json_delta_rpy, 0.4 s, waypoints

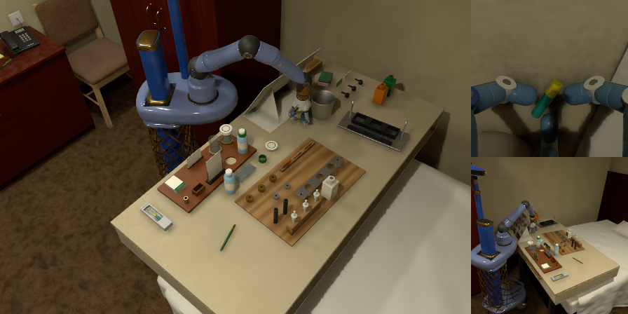R 562 -49 873, 0 1 -100, -55 83 1, 28, tips 0 -22 132, 20 11 133, -19 11 132. Base. Camera 484 -1623 2332, -11 66 -74, 99 11 -5

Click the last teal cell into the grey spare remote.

{"arm": {"position": {"x": -0.7, "y": 0.3, "z": -2.5}, "rotation": {"roll": 0.0, "pitch": -0.1, "yaw": 0.0}, "thumb": {"thumb_x": 0.0, "thumb_y": -0.1, "thumb_z": 0.0}, "index": {"index_x": -0.4, "index_y": -0.4, "index_z": -0.2}, "middle": {"middle_x": -0.5, "middle_y": 0.8, "middle_z": -0.1}}}
